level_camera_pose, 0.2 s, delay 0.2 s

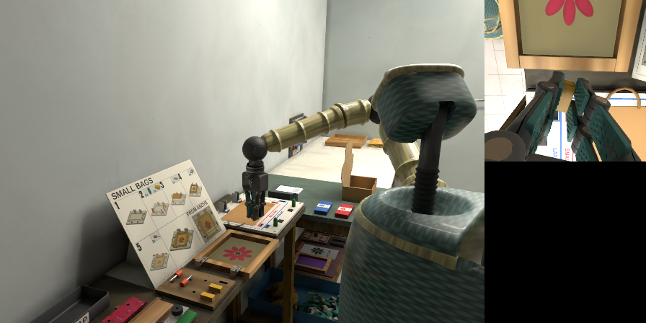R 43 514 1244, 1 100 -1, -75 1 66, 15. Camera 595, 0 25 97, 100 1 0
R511629561501600499425501566015

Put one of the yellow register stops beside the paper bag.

R516633577501600500411501545000
